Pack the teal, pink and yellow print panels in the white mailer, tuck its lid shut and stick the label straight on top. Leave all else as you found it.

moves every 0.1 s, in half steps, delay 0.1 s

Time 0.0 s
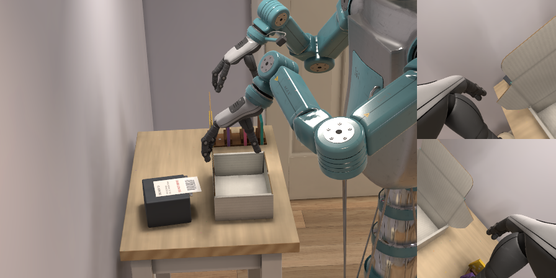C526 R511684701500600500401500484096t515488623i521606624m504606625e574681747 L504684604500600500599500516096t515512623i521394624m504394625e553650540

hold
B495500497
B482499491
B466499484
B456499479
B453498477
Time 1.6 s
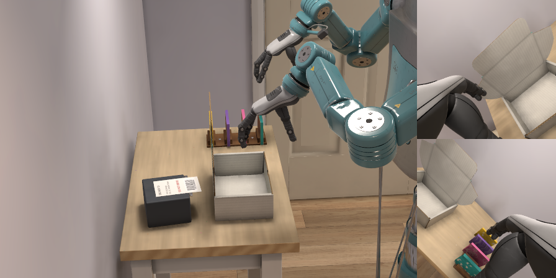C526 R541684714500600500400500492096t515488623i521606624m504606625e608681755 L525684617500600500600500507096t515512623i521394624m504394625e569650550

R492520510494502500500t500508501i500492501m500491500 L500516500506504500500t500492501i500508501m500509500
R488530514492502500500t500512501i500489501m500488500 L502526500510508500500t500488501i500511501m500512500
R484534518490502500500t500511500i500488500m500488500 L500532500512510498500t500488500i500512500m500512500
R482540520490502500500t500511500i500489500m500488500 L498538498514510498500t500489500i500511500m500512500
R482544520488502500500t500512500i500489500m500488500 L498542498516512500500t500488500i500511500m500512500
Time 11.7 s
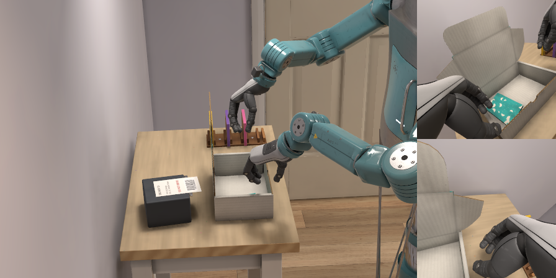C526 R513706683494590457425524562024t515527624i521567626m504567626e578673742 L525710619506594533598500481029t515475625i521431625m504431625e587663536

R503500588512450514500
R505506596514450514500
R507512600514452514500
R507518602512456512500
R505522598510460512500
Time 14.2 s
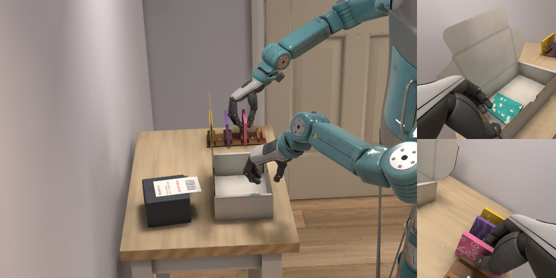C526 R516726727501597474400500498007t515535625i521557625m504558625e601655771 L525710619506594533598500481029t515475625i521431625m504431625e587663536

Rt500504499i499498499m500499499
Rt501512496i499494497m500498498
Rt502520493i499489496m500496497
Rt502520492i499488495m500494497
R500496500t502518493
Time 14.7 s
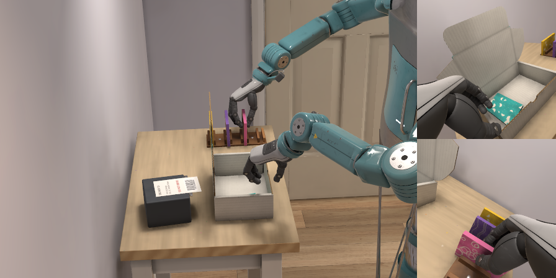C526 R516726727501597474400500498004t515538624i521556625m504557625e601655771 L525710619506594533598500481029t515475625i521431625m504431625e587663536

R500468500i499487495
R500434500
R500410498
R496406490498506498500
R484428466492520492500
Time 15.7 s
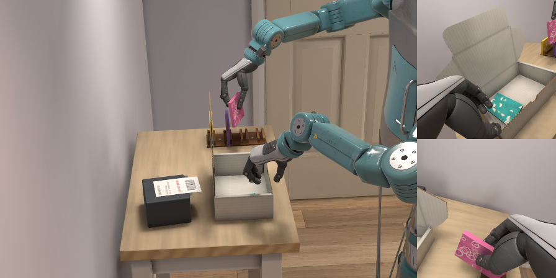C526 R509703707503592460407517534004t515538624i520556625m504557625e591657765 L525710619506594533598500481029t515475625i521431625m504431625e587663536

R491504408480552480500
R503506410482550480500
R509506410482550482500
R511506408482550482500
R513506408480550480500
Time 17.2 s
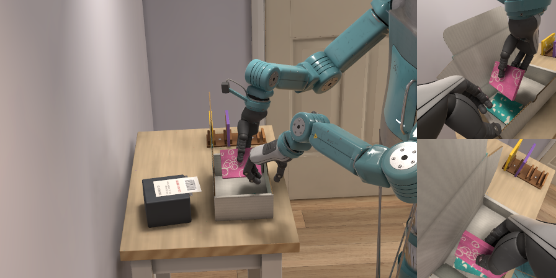C526 R509709642476572435499567574004t515538624i520556625m504557625e569678705 L525710619506594533598500481029t515475625i521431625m504431625e587663537

hold
R500520496500500502500
R500542492502502504500
R500556488502502504500t501517494i500487495e510512496
R498554488502502504500
R500548492
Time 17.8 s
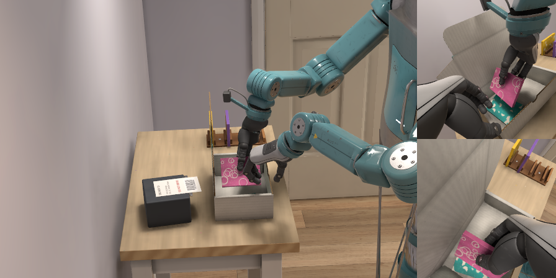C526 R509716641473572436498566575004t515538624i520556625m504557625e570680704 L525710619506594533598500481029t515475625i521431625m504431625e587663536

R500536492
R500528494
R500520496t501513495i500491496m500495498
R500512502t500505499i500497499m500498500
R500504506t500499500i500501500m500501500
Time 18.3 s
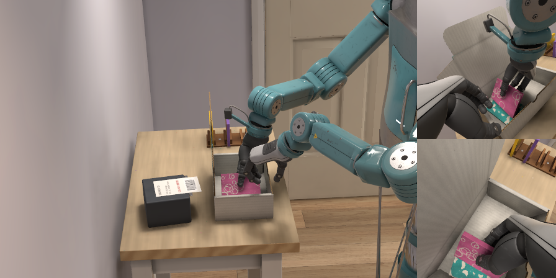C526 R509726639473572436498566575004t514537624i521556625m504557625e572682702 L525710619506594533598500481029t515475625i521431625m504431625e587663536

Rt500499500i499501500
Rt500498500i500502500m500502500
Rt500498500i500502500m500503500
Rt500494500i500506500m500506500
Rt501492500i500508500m500507500
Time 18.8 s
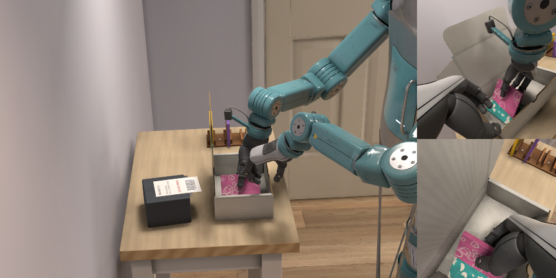C526 R509726640472572436498566575009t514535624i521559625m504559625e573682703 L525710619506594533598500481029t515475625i521431625m504431625e587663536

hold
hold
hold
hold
R500504514506500500500
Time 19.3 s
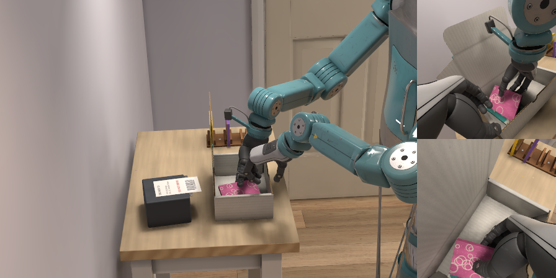C526 R509726640472572436498566575024t515527624i521567625m504566625e573682703 L525710619506594533598500481029t515475625i521431625m504431625e587663536

R500510530514500498500
R500514536516500498500m501501500
R502514536516498498500
R502510536516496498500
R502498534516496498500
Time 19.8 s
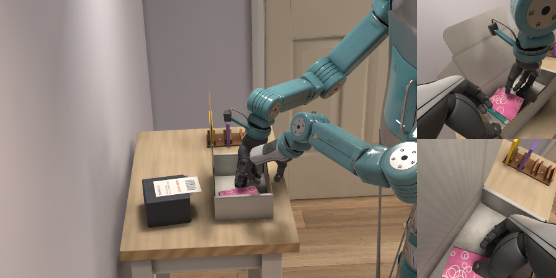C526 R509729647474578444498558582025t515527624i521567625m504567625e572682704 L525710619506594533598500481029t515475625i521431625m504431625e587663536

R504464528514488502500
R504428522510478506500e482480538
R504410524508470508500e477472548
R502412534510464508500
R495432550512456512500
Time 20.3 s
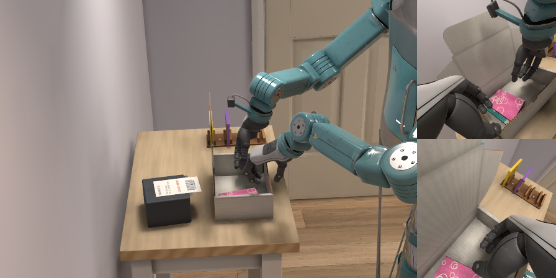C526 R510717655478584450484548586025t515527624i521567625m505567625e569678712 L525710619506594533598500481029t515475625i521431625m504431625e587663536

R489458566514450514500
R485480576514450514500
R481488582514450514500
R481494582514448514500e523466590
R481494582514448514500
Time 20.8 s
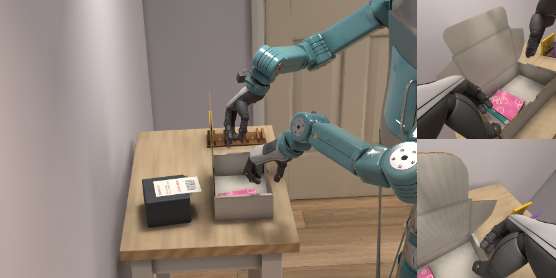C526 R508707672489588453443533575025t515527624i521567625m505567625e570671733 L525710619506594533598500481029t515475625i521431625m504431625e587663536

R481494582514448514500
R481496584514450514500
R477502590514450514500
R471508596514450514500
R467514600512452514500
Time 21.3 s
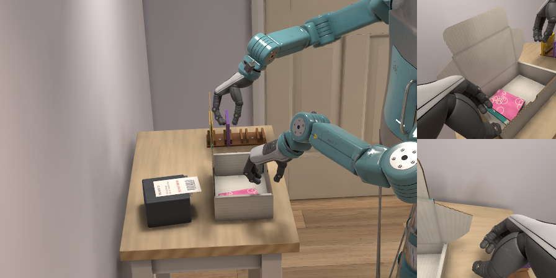C526 R503706695498593462411516543025t515527624i521567625m505567625e579662753 L525710619506594533598500481029t515475625i521431625m504431625e587663536

R463518598512456512500
R463520596510460512500
R465520588510466512500
R473516568508474510500
R481510544506482506500e494490502
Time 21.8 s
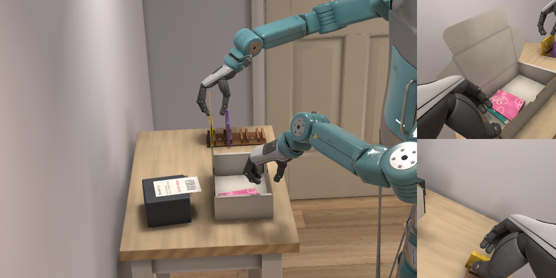C526 R493711720501596471400503507025t515527624i521567625m505567625e584656761 L525710619506594533598500481029t515475625i521431625m504431625e587663536

R490506520
R496502506
hold
hold
R502518498500498500500
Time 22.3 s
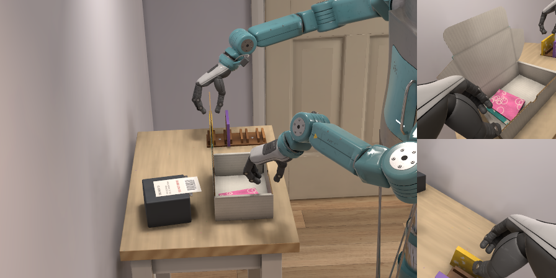C526 R491712726500597474400500499025t515527624i521567625m505567625e583655762 L525710619506594533598500481029t515475625i521431625m504431625e587663536

R502538500
R500548500
R500546500t500503500i500497500m500497500
R500540500t500505500i500495500m500495500
R500534502t500505500m500495500
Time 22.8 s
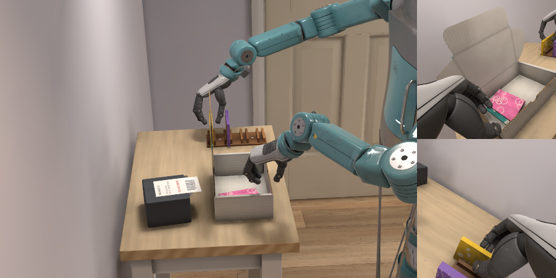C526 R491722726501596474400500498023t515528624i521565625m505566625e583658759 L525710619506594533598500481029t515475625i521431625m504431625e587663536

R500522500t500505500i500495500m500495500
Rt500505500i500495500m500495500
Rt500504500i500495500m500495500
Rt500505500i500495500m500495500
Rt500505500i500495500m500495500
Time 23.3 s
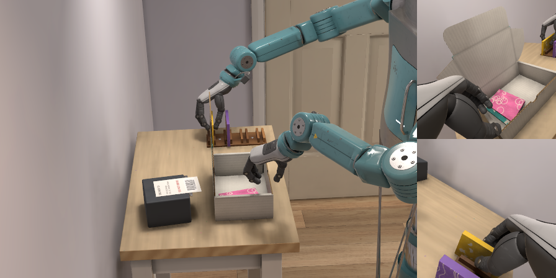C526 R491726726501596474400500498008t515535625i521558626m505558626e582660758 L525710619506594533598500481029t515475625i521431625m504431625e587663536

Rt500501500i500497500m500499500
Rt501508497i500495498m500497498
Rt501515494i500491496m500495497
R500494500t502521491i499488494m500493496
R500466500t502519493m500494497
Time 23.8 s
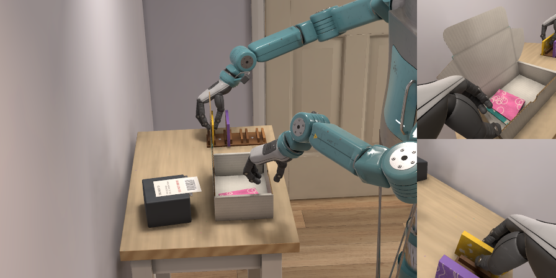C526 R491726726501597474400500498004t515537624i521556625m504556625e582660758 L525710619506594533598500481029t515475625i521431625m504431625e587663536

R500434500t502519493i499487495m500493497
R502412498
R506408490498504498500
R518426466492520492500
R535454438486536484500
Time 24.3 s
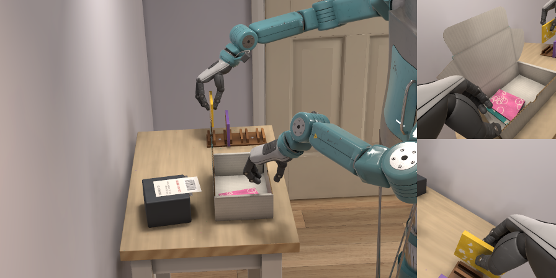C526 R492707725500596473400501501004t515537624i522555625m504556625e584654762 L525710619506594533598500481029t515475625i521431625m504431625e587663536

R545480419482546480500
R549494411480550480500e490512488
R545500409480552480500
R537502408480552480500
R527504408480552478500
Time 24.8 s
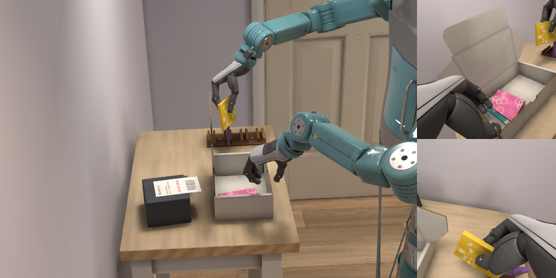C526 R504703702501590457411521541004t515537624i522555625m504556625e582655761 L525710619506594533598500481029t515475625i521431625m504431625e587663536

R521504408480552480500
R515504408480550480500
R513506408480548480500
R513506408480550480500e463528424
R513508406482550480500
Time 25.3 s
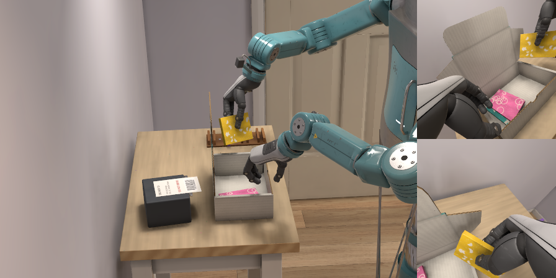C526 R508704677494582442444545569004t515537624i522555625m504556625e573665745 L525710619506594533598500481029t515475625i521431625m504431625e586663536

R511510404482548480500
R507514400482548482500
R503520402482546482500
R501522408484542484500
R499518430488530488500e493508434
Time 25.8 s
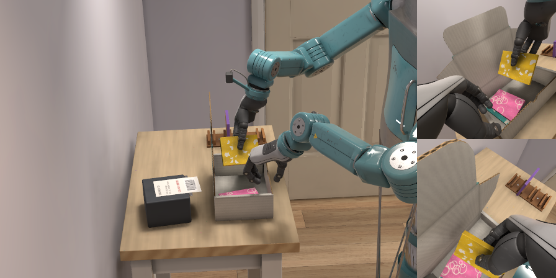C526 R510707651481574435486563576004t515537624i522555625m504556625e566673720 L525710619506594533598500481029t515475625i521431625m504431625e587663536

R499512454492520494500e495500458
R498506478496510498500
hold
hold
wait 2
R500526494500502500500
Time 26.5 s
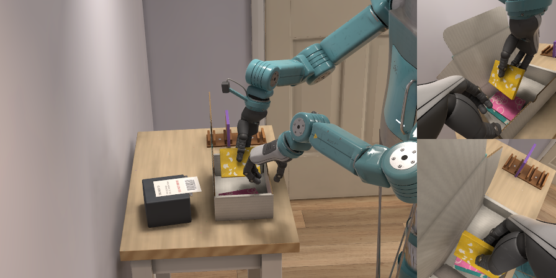C526 R509709643475572435498567574004t515537624i522555625m504556625e565674710 L525710619506594533598500481029t515475625i521431625m504431625e587663537

R500552488
R502560486500502500500
R502552486
R500540490
R500530496t502514495i499490496m500494497
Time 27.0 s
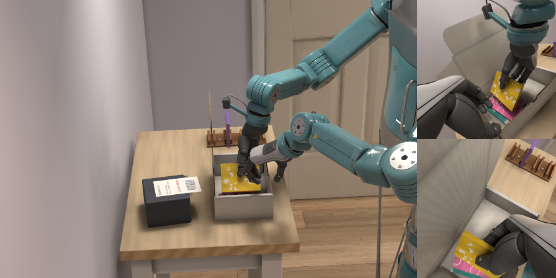C526 R509720640474572435499567574004t515537624i522555625m504556625e568677707 L525710619506594533598500481029t515475625i521431625m504431625e587663537

R500516500t501505499i499497499m500498499
R500504504500502500500t500499500i500501500m500501500
Rt500499500i500501500m500502500
Rt500499500i500502500m500502500
Rt500498500i500502500m500502500
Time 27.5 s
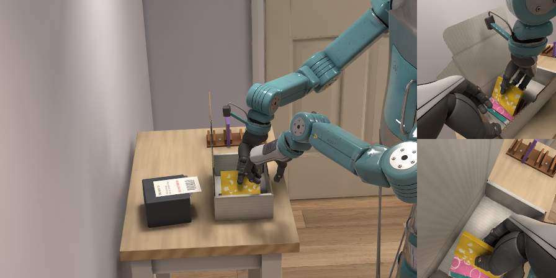C526 R509724640474572435500567574007t515535624i522557626m504558626e569678706 L525710619506594533598500481029t515475625i521431625m504431625e587663537

Rt500494500i500507500m500505500
Rt500492500i500509500m500508500
hold
hold
Ri500501500
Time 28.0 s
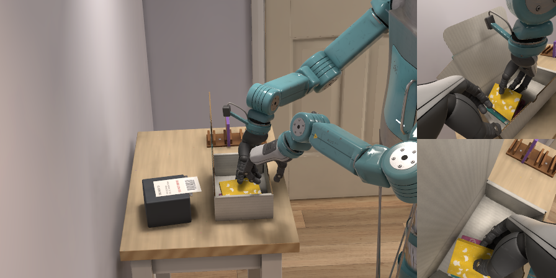C526 R509724640474572435500567574023t515528624i522566626m504566626e569678706 L525710619506594533598500481029t515475625i521431625m504431625e587663536

hold
R500504510506498500500
R500510524512498500500
R500512534516498500500
R500514536516498500500
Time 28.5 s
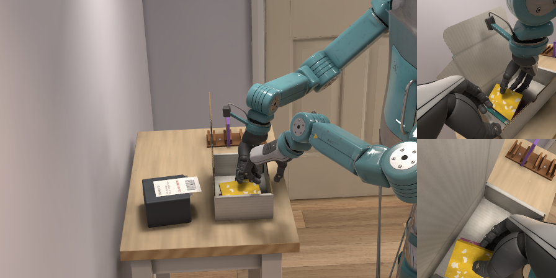C526 R509725642474574438499564577025t515527624i522567626m504567626e569678707 L525710619506594533598500481029t515475625i521431625m504431625e587663536

R500510536518498500500e494492514
R502506536518496500500
R504478530516490504500
R506438524514480508500t500501500i500498500m500499500
R506410516512470510500t500502500
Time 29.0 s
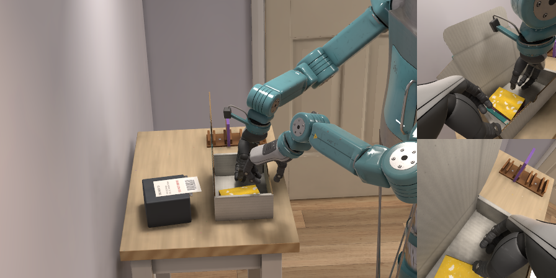C526 R509726652476582449495551586025t515527624i522567626m504567626e567676711 L525710619506594533598500481029t515475625i521431625m504431625e587663536

R506402512512464512500t501508499i499494499m500497499e476462536
R504402506514458514500t500503500i500497500m500497500
R500402502518452518500t500505499i500495499m500497499
R498406498520448518500t500510497i500492498m500495499
R498410496518446518500t500499500i500501500m500499500
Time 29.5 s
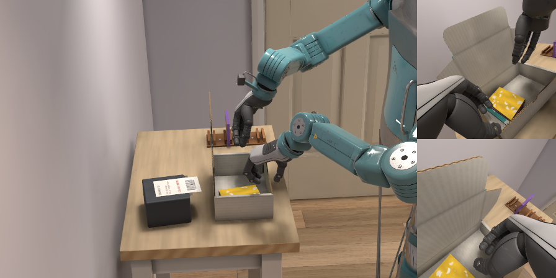C526 R511701655482586453459537584016t516532624i521562625m504564625e562667719 L525710619506594533598500481029t515475625i521431625m504431625e587663536

R498414496518446518500e478446528
R498416496518446520500i500505501e480442528
R492420492518446520500
R484426488518446518500
R468438482520446518500
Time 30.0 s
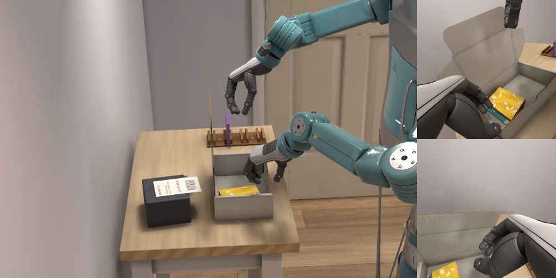C526 R510679654487591461419513557016t515531624i521563625m504562625e556653726 L525710619506594533598500481029t515475625i521431625m504431625e587663536

R448454475520446520500
R438466469518448520500
R434472467516450518500
R444478471512460516500
R460486480508472512500
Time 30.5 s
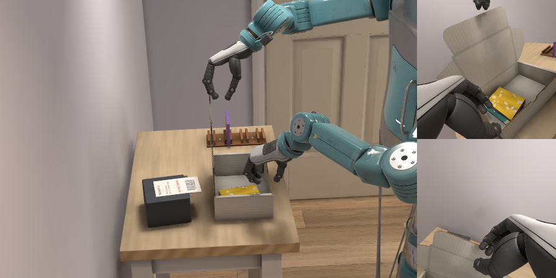C526 R497667648488595471401492513016t515531624i521563625m504563625e553643725 L525710619506594533598500481029t515475625i521431625m504431625e587663536

R478492490506484506500
R490496496502492502500
hold
hold
R502504502e500496504 L500504500
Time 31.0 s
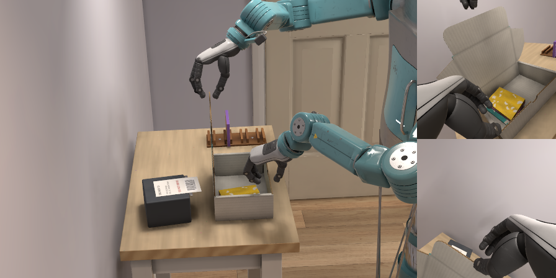C526 R491664645487596474401486498016t515531624i521563625m504563625e552641723 L525710619506594533598500481029t515475625i521431625m504431625e587663536

R502512500 L500518500
R500522500 L500534500
R500530500 L500536500
R500530502t500502500i500498500m500497500 L500528500
R500526502t500504500i500495500m500495500 L500520500
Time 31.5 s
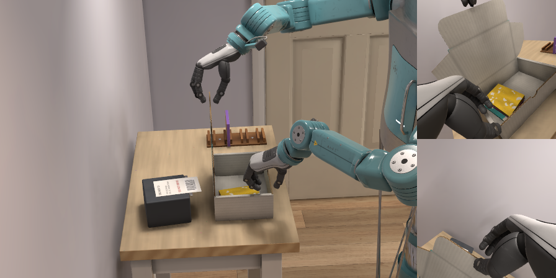C526 R492668645487596474401486498016t515531624i521563625m504563625e552643724 L525716619506594533598500481029t515475625i521431625m504431625e587665537

R500522500 L500516502
R500514500t500504500i500495500m500495500 L502512500500500498500
Rt500503500i500495500m500495500 Lm500498501
Rt500503500i500495500m500495500
R500500500500500502500t500503500i500495500m500495500 L504510500m499497502
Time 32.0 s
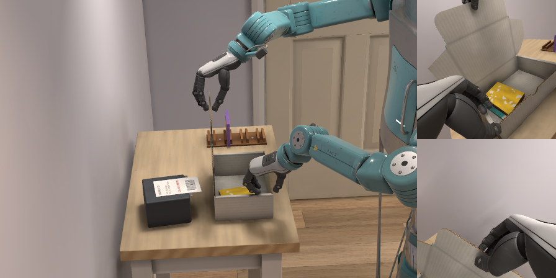C526 R492673645487596474401486498005t516536624i521557625m504556625e553645724 L524718619506594534598501481029t515475625i521431625m505433624e588666538

R508502500500502514500t499504500i500495500m500496500
R518504500500502526500t499500500i500499500m500499500 Lm499496503
R526508500500500534500t500506498i499495498m500498499
R528512500500500538500t501513495i499492496m501496497 Lm500495503
R530516500499500542500t502516494i499489495m501495497e522534522
